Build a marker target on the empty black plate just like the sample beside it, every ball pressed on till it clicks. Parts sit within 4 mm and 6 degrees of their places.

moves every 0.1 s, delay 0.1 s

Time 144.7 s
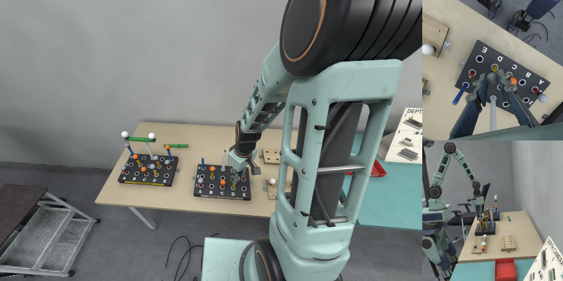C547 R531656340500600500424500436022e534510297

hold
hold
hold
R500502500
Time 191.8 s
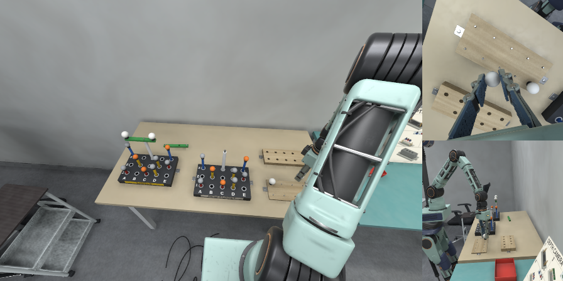C547 R608666350500600500424500436029e571527313

R456479519
R455479520
R454479520
R455479520
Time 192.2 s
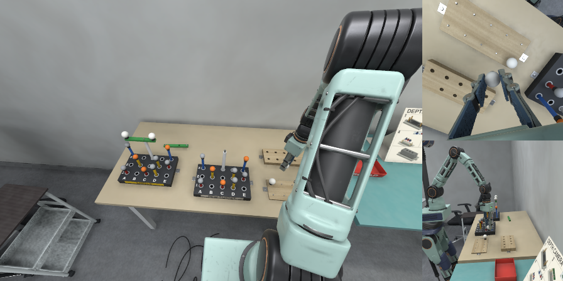C547 R588656358500600500424500436029e557521311

R456480519
R456480519e474493495
R456481519
R455482520
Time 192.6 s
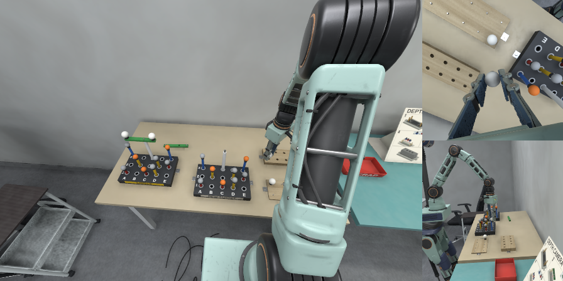C547 R569647367500600500424500436029e545517309

R455486520
R455492520
R454498520
R453504520
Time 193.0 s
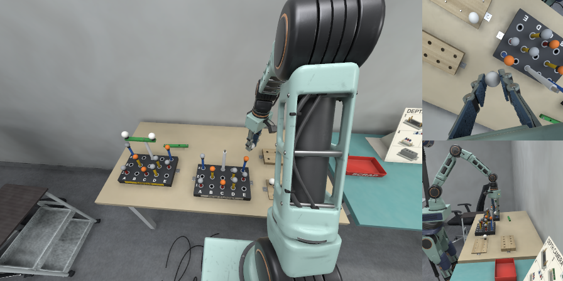C547 R548642376500600500424500436029e536517309

R453508520
R452511521
R453512521
R454513520
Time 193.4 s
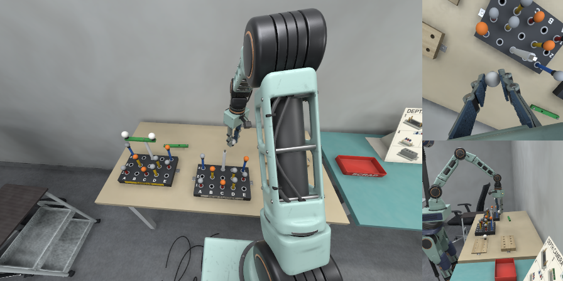C547 R528646385500600499424500436029e527522315

R453512520e475520513
R452512520
R452512521
R453513521
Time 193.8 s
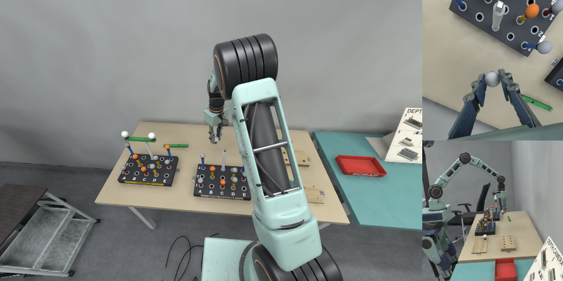C547 R507651394500600499423500436029e517531321

R453513520
R454513520
R460512518
R466513514
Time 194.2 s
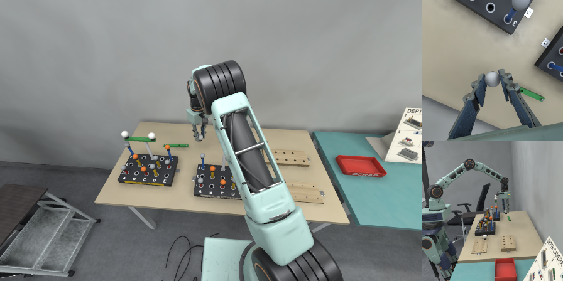C547 R487656403500600499423500436029e507544328

R476511510
R483509507
R492506504
R498505501
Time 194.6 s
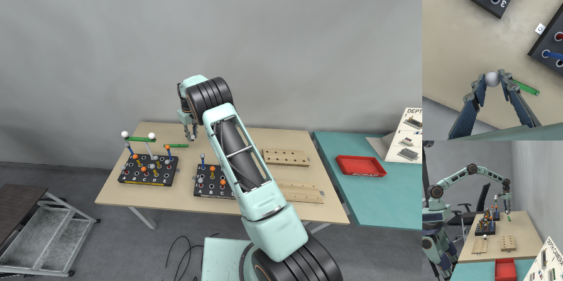C547 R477661407500600499423500436029e502554331

hold
hold
hold
B500501500
B501506500
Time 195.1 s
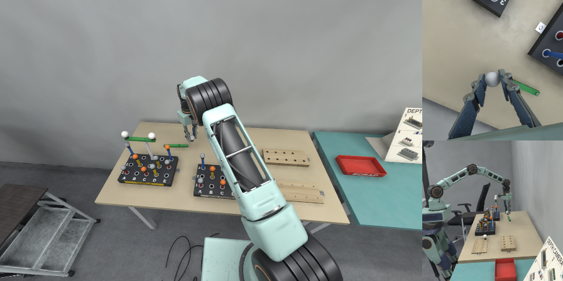C547 R477662407500600500423500436029e502555332

B502512500
B503518500
B504523500
B504528500
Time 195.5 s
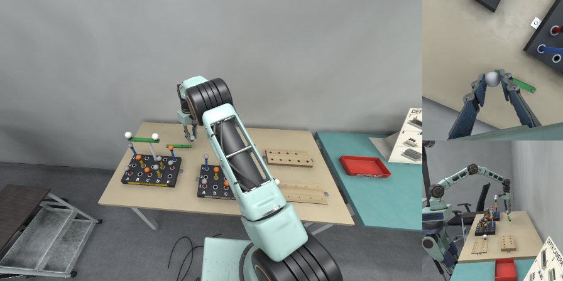C547 R477661407499600500423499436029e503555331

B505532500
B505533501
R500500501 B506535501
B506534500
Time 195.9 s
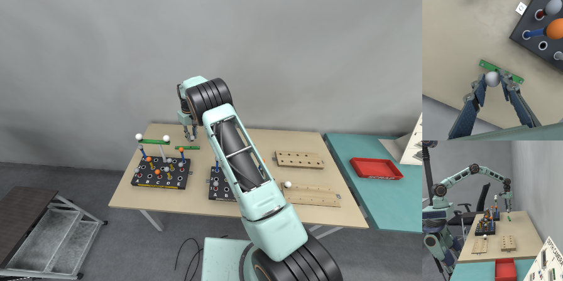C547 R477661407500600500423500436029e504555331

B506533500
B505531500
B504528500
B503523500
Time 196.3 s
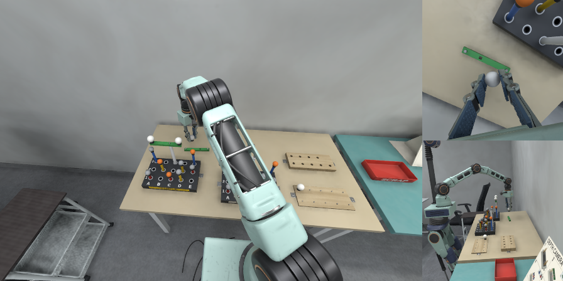C547 R477662407500600500423500436029e503555331

B503518500
B502512500
B501506500
hold
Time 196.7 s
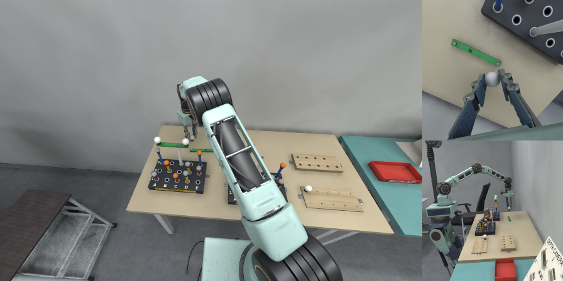C547 R477662407500600500423500436029e502555331

hold
hold
hold
R498504499
R496509499
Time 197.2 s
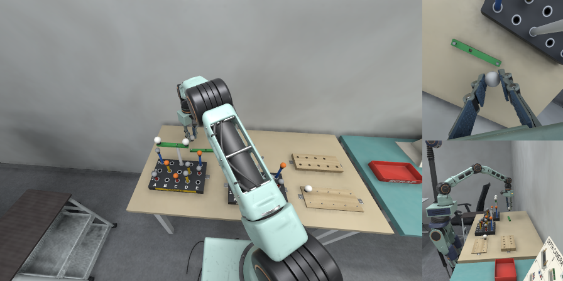C547 R477661407500600500423500436029e502555332

R493514498
R492518497
R492519498501500500500
R493517498
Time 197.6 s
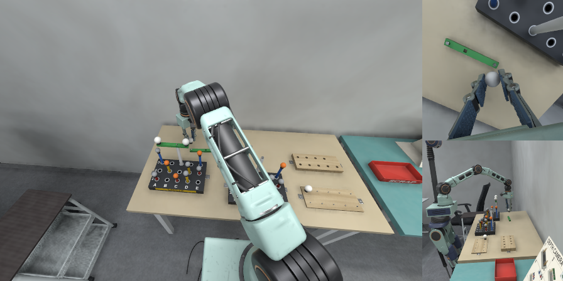C547 R474667407500600499423499436029e500559332

R496511499
R499506499
R500503500
hold
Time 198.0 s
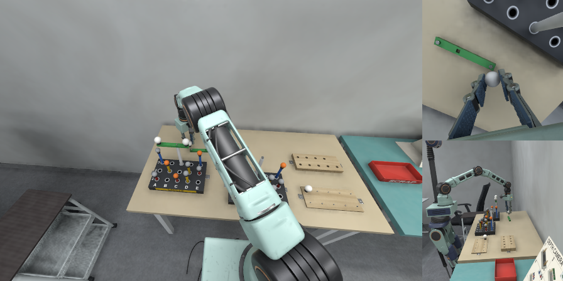C547 R472673406500600500423500436029e499562333

hold
hold
R504503496
R508506492
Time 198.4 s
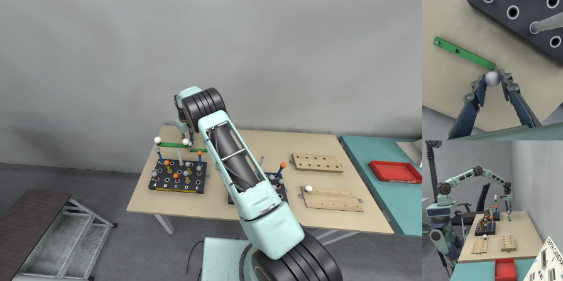C547 R472673406500600500423500436029e499562333

R506506493
R503504496
R500503499
R500504500
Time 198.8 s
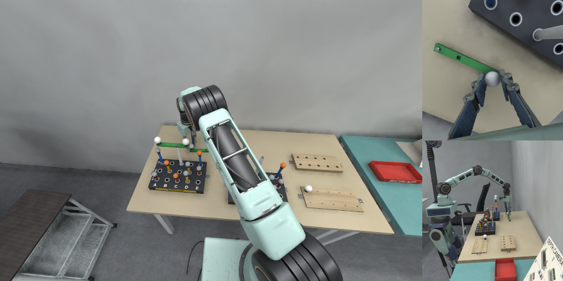C547 R475675403500600500423500436029e499560332

R500505500
R500504500
R500502500
hold
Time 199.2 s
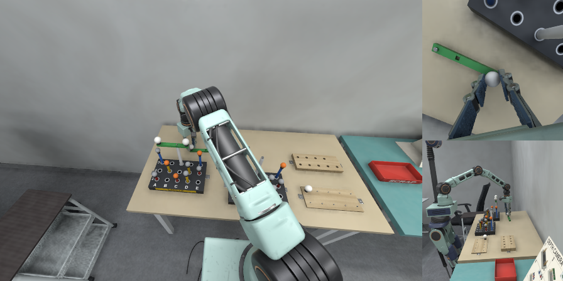C547 R475677404500600500423500436029e499561333

hold
R500503500
R500506500
R500507500
R500508500
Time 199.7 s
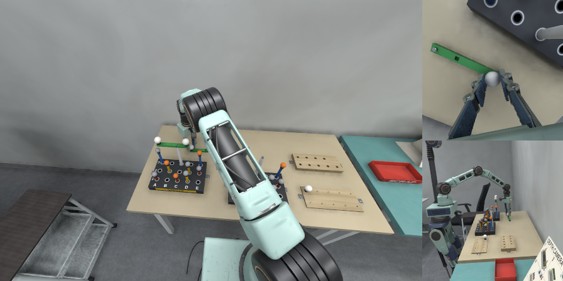C547 R475678404500600500423500436029e499562333

hold
R500508500
hold
hold
R500504500
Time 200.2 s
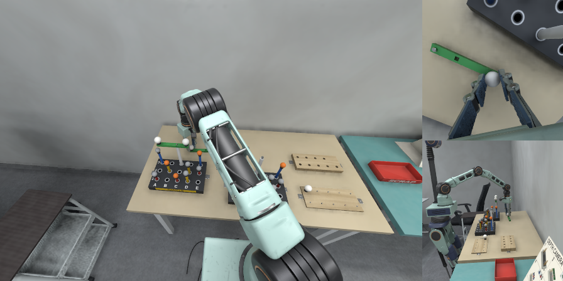C547 R474678404500600500423500436029e499562334

R500501500500500499516
hold
R500500500
hold
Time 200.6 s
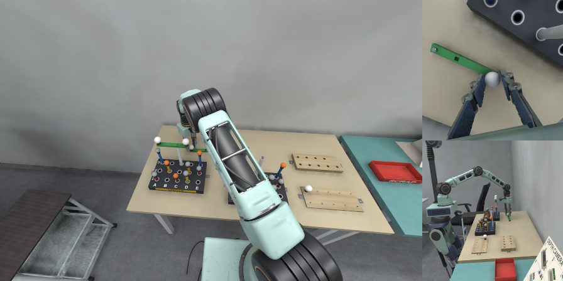C547 R475678403500600500423500436039e499562333

R500498500
R500495500
R500489500
R503481499
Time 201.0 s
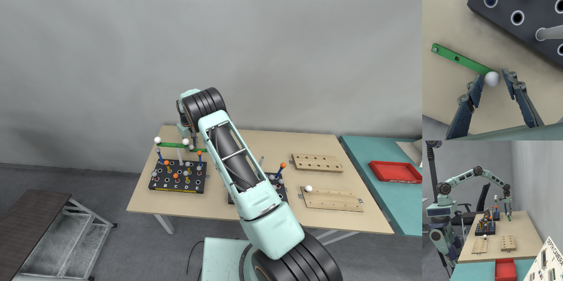C547 R475677403500600500423501436045e499561333

R506473497
R514467494
R523467490
R534471486
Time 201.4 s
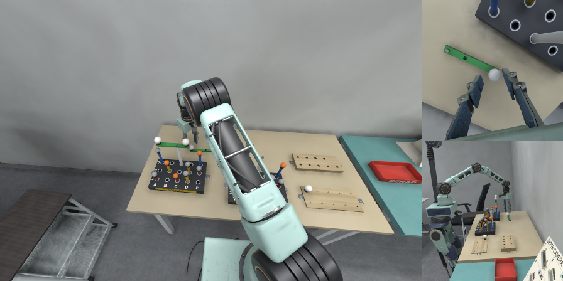C547 R478667402500600501424501436045e501552330

R541476482499500500500
R545479480
R546481480
R548482480e522472484
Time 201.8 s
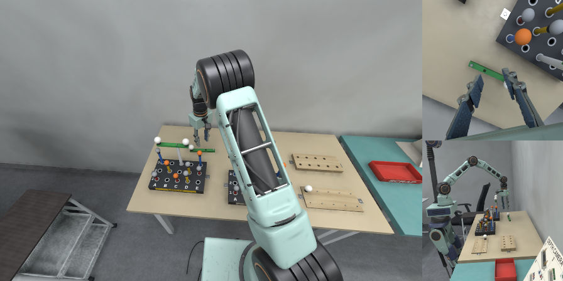C547 R494655395500600501424500436045e511536323

R549482479e521474483
R548481479e522477482
R548481479499500500500e523478481
R548481479
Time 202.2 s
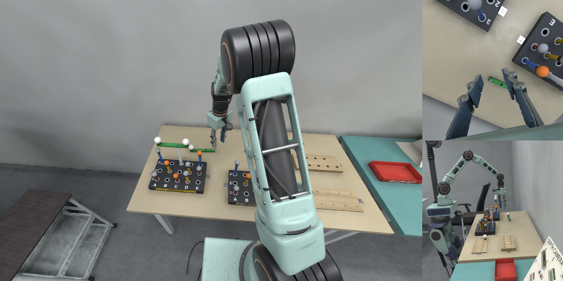C547 R516647385500600501424501436045e521524315

R548482480
R547482480
R546482480
R548481479
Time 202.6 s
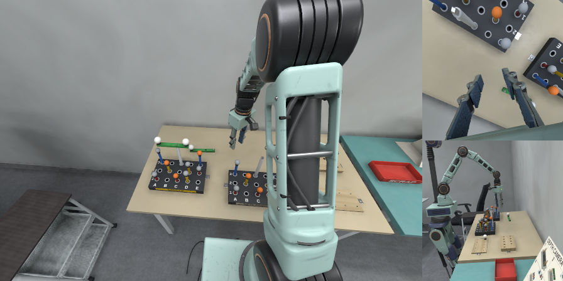C547 R536639376500600501424500435045e531516307

R548483479
R549486480
R549491480
R549498479
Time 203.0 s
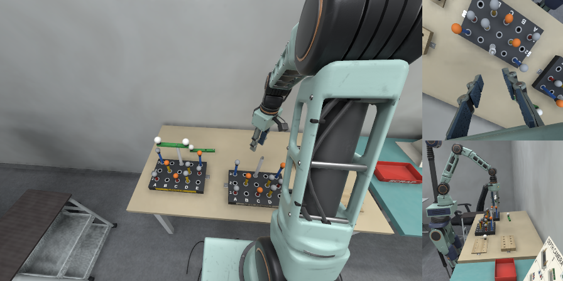C547 R558632367500600501424500435045e539510298

R548506479
R548513479
R546518480
R545523481
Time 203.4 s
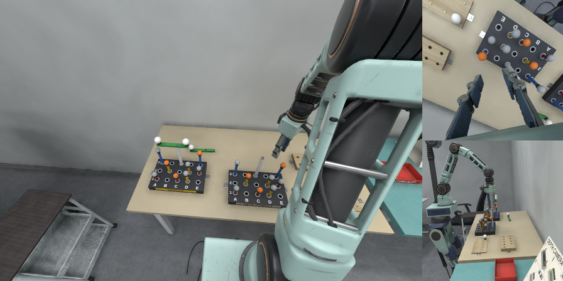C547 R579634358500600500424500435045e547510296

R544526481
R543529482e522513515
R542530482e524515516
R540531483
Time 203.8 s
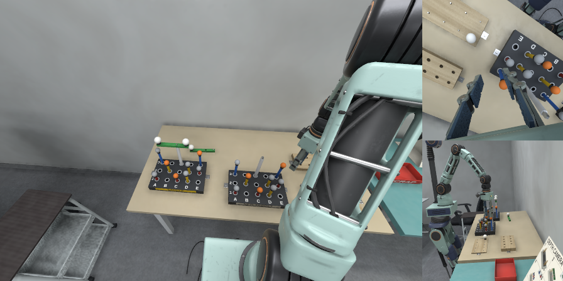C547 R599645349500600500424500435045e557514302

R538533483
R533532485
R527530488
R518525492
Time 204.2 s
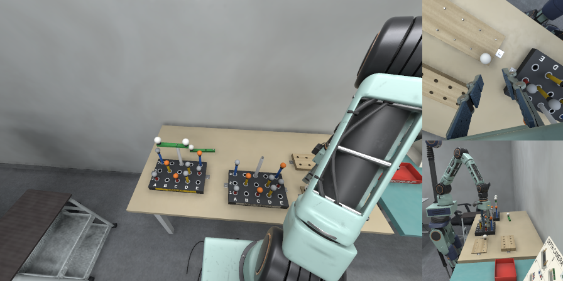C547 R615659342499600500424500435045e570523307

R510519496
R504513498
R502507499
hold
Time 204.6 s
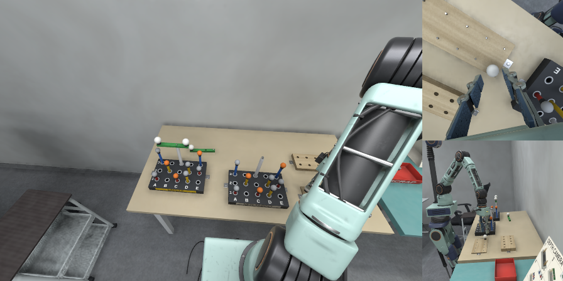C547 R620668339500600500424500435045e577528310

R500500500
hold
hold
R499506500
R499513500
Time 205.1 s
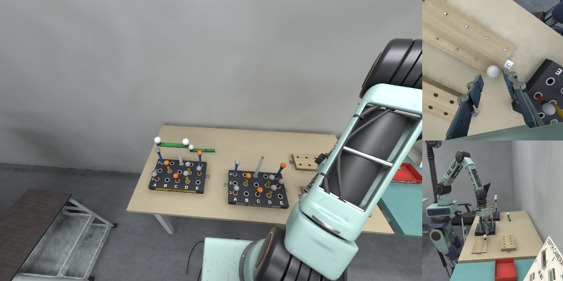C547 R621669339500600500424500435045e577529310

R499519500
R500521500
R500517500
R500511499
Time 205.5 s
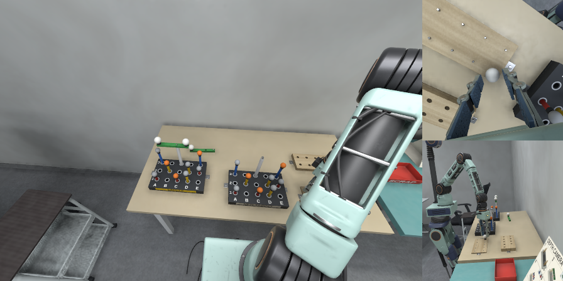C547 R620676339500600500424500436045e580533313

R500505499
hold
hold
R500500500500500500460
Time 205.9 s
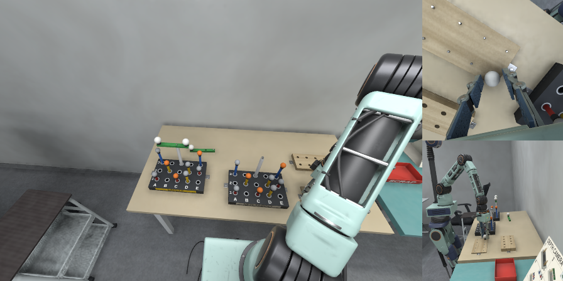C547 R620679339500600500424500435045e582535314

R500500500500500500460
R500500500500500500460
R500500500500500500469
hold
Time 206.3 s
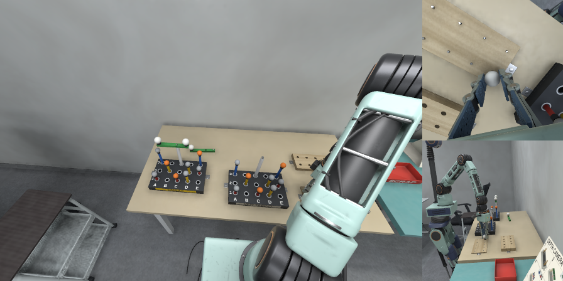C547 R620679339500600500424500436030e582535313

hold
R500499500
R500495501
R500489500
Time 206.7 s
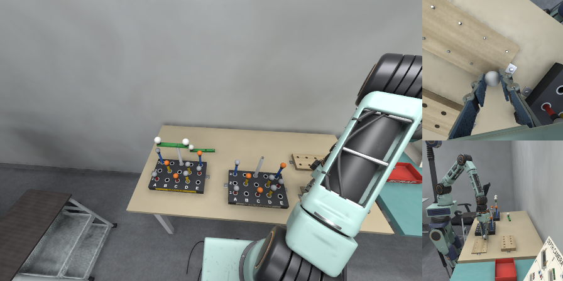C547 R620679339500600500424500436029e582535313

R500479500
R499469500
R495462503500499500500e478478490
R490457506499498500500
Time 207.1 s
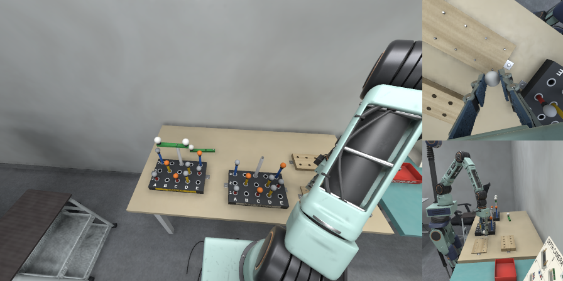C547 R620668339500600501424501435029e578529310

R482458510499496500500
R475462514499495501500
R467466519500493501500
R462471521500492500500
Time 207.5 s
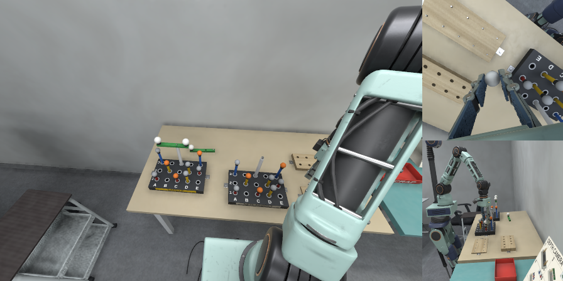C547 R611650345500600500428500431029e566519305

R458474523499491500500
R456478524499491501500
R456485524500491501500
R455491524500490501500
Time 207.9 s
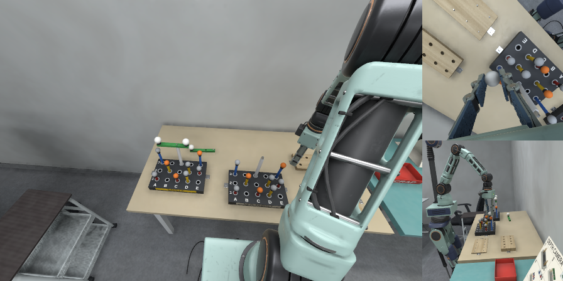C547 R593640355500600500438500422029e555513300

R454498525500490501500
R452504526500490500500
R452508527500490500500
R453511526501490501500
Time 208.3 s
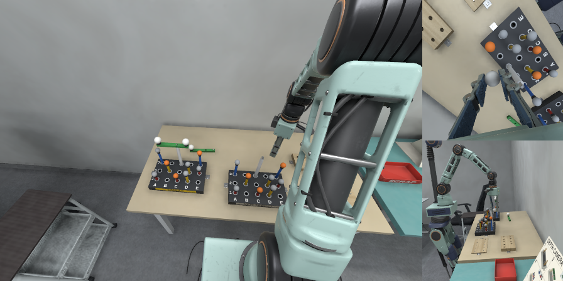C547 R572639366501600499451500413029e548513303

R453515525501490501500
R455517524500491500500
R455520525500491500500e481516522
R455522524501490501500e481518522
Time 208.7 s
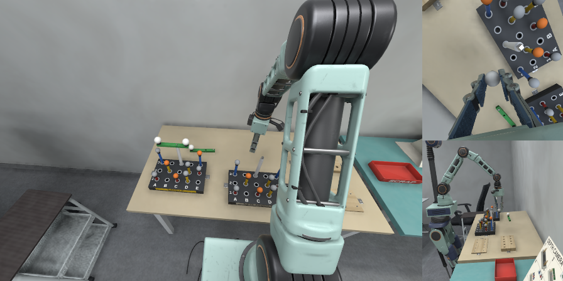C547 R552646377501600499464499407029e542518311

R456522524501490501500
R456522524501491500500
R456522524501491500500
R456522524501491500500
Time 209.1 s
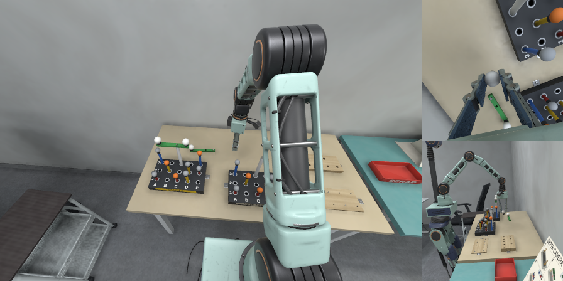C547 R532656387500600499477499403029e533527321

R456522524501491501500
R457521523501491501500
R461521521501491500500
R467520517501493500500
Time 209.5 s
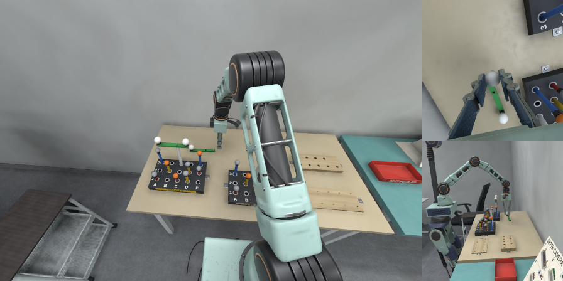C547 R513665398500600499491499400029e525539330

R475517513501495501500
R485513509501497501500
R492509504
R497505501
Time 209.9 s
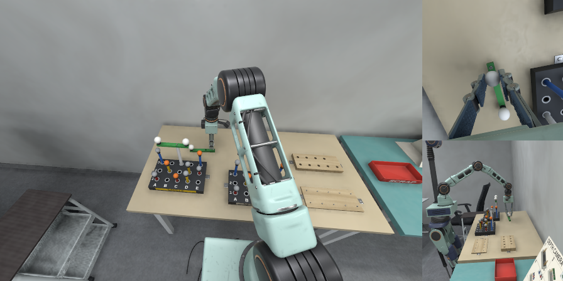C547 R504672403500600499498499400029e520549335

hold
R501500500
hold
hold
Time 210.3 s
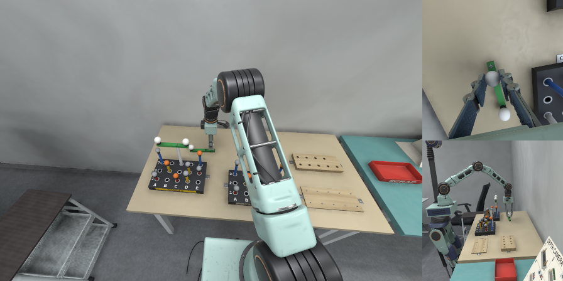C547 R504673403500600500498500400029e519550335

R506503500
R511505500
R510506500
R504505500
